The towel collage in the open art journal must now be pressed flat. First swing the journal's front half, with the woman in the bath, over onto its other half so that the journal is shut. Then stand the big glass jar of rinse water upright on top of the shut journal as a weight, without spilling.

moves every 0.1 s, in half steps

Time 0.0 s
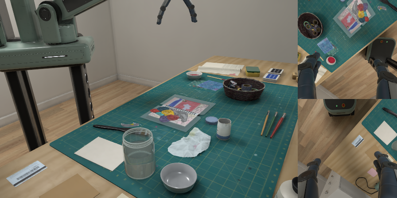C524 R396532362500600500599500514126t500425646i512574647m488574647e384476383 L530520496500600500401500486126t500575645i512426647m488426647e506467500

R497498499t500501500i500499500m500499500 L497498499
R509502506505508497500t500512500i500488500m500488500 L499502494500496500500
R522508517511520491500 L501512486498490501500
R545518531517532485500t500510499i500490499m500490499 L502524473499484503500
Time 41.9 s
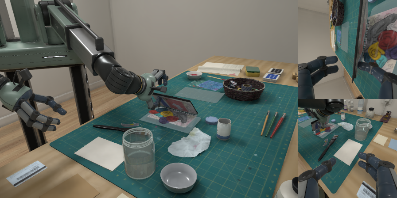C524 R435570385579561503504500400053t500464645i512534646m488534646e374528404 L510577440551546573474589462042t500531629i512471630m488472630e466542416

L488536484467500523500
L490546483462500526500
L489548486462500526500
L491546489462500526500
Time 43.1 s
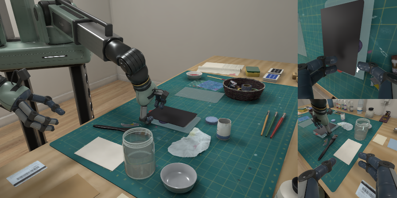C524 R434570384579561503504500400053t500464645i512534646m488534646e374528404 L503594430525590536449544426043t500531629i512471630m488470630e472534427

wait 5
L498498501
hold
hold
L504474507491500508500t500505505i500488513m500488513
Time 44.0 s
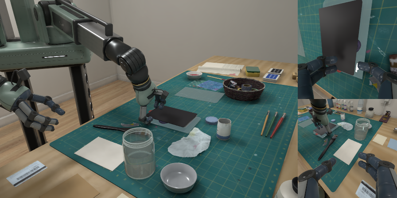C524 R434570384579561503504500400053t500464645i512534646m488534646e374528404 L503595430524591535449542425044t500531630i512470631m488470631e472534428

L514448515481500514500t500515514i500478516m500479516
L539430537474500518500t500521515m500482513
L563432557470500521500i500490505m500490505
L583446578470500521500
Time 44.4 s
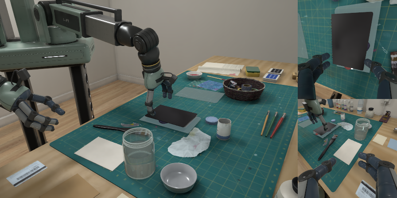C524 R434570384579561503504500400053t500464645i512534646m488534646e374528404 L510585436514597521445526421086t500552646i512449646m488449646e480524438

L594462588469500519500
L598476595469500519500
L601488595469500519500
L600502598470500521500
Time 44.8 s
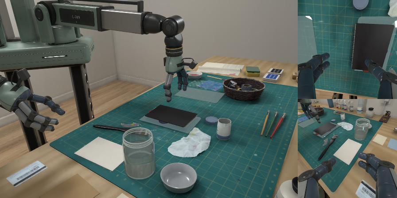C524 R434570384579561503504500400053t500464645i512534646m488534646e374528404 L526581451503600504443505418087t500553646i512449647m488448647e499518458

L597512593470500521500
L579522578469500519500
L557528559471500518500
L533522534480500513500
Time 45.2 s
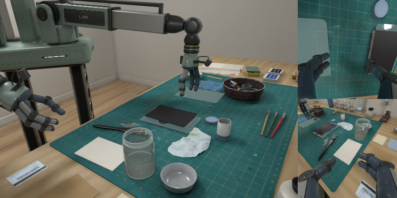C524 R434570384579561503504500400053t500464645i512534646m488534646e374528404 L538585463491599487444485419087t500553646i512449647m488448647e518521477

L515512517
hold
hold
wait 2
Lt500504501i500496501m500497501
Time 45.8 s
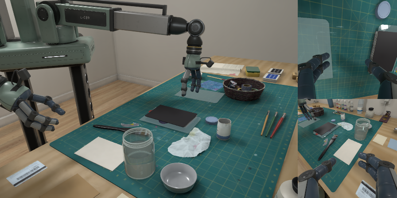C524 R434570385579561503504500400053t500464645i512534646m488534646e374528404 L539587464489598484444481419087t500553646i512449647m488448647e522523481

Lt500511501i500489501m500490501
Lt500517501i500485501m500483501
Lt500516499i500485499m500483499
Lt500509499i500488499m500488499
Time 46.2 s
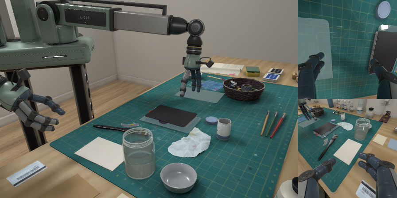C524 R434570385579561503504500400053t500464645i512534646m488534646e374528404 L539587464489598485444481419120t500569647i512433648m488431648e522523481

Lt500506499i500493499m500495499
hold
hold
L499514498
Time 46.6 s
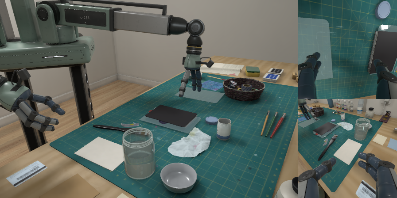C524 R434570384579561503504500400053t500464645i512534646m488534646e374528404 L539587464489598485444481419126t500575646i512426647m488426647e522523481

L499532498
L499542498
L497540499
L495526496
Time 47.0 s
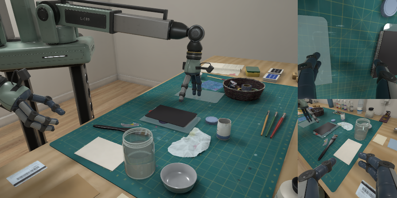C524 R434570384579561503504500400053t500464645i512534646m488534646e374528404 L539592464489598485444481419126t500576646i512426647m488426647e522528480

L492512491
L487506482498500501500
L483504475
L479502470
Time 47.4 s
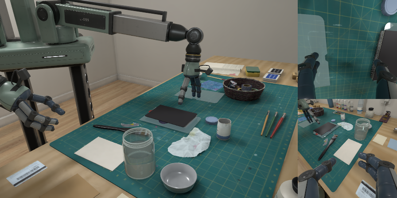C524 R434570385579561503504500400053t500464645i512534646m488534646e374528404 L538594462490598485444482419126t500576646i512423645m488423645e520529478

L477502467i500505502m500504502
L476502465
L476502465m500505502
L476502465i500506502m500505502
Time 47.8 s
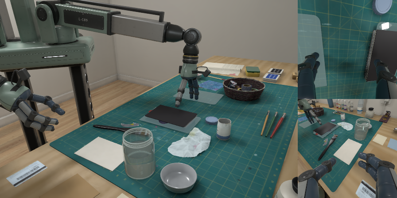C524 R434570385579561503504500400053t500464645i512534646m488534646e374528404 L535594457490598485444482419126t500576646i512424646m488423646e517529474

L476502465m500505502
L476502465m500505502
L475502466m500505502
L475502466495500503500i500504502m500505502
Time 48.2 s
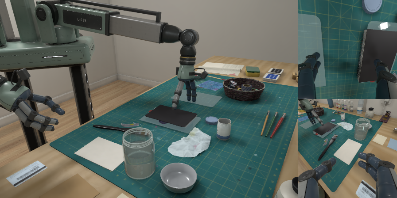C524 R434570385579561503504500400053t500464645i512534646m488534646e374528404 L531593451490598485444482419126t500576646i512426646m488425646e514529470

L476502465i500504502
L476504465m500505502
L476504465
L476504465i500505502
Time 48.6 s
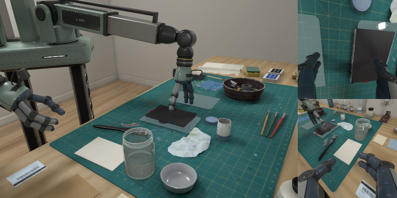C524 R434570385579561503504500400053t500464645i512534646m488534646e374528404 L528593446490598485444482419126t500575646i512425646m488425646e511529466

L476504465
L475504464496500505500m500506503
L476504465
L476504465m500506502
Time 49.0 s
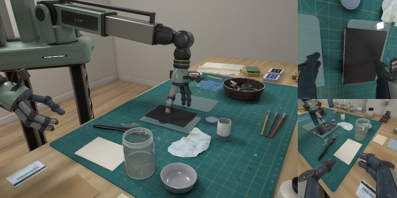C524 R434570385579561503504500400053t500464645i512534646m488534646e374528404 L524593441490598485444482419126t500575646i512426647m488425647e508529461

L476504468
L483504475
L489504486
hold
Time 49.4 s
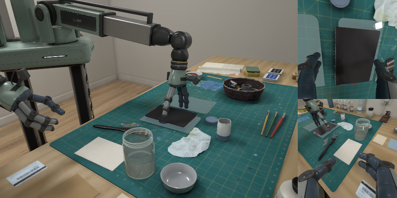C524 R434570385579561503504500400053t500464645i512534646m488534646e374528404 L522593437490598485444482419126t500575646i512426647m488427647e506529458

hold
hold
L495484496
L494460494
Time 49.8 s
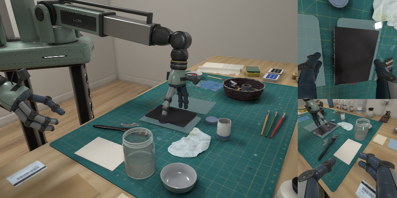C524 R434570384579561503504500400053t500464645i512534646m488534646e374528404 L521592436489598484444481419126t500575646i512429648m488429648e506528458

L488432484495500496500i500503501m500502501
L479414470495498489500i500498499m500497499
L464410445496498482500i500497499m500496499
L451414424496498479500i500497499
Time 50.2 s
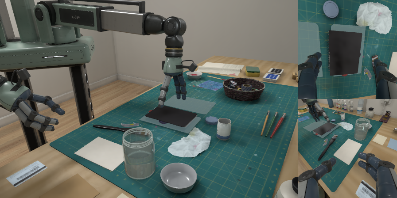C524 R434570384579561503504500400053t500464645i512534646m488534646e374528404 L518579431495598482444483419126t500575646i512428647m488427647e501519456

L441426407496498479500i500498499m500498499
L437436398496498479500
L433450391495498480500
L430460386495498480500
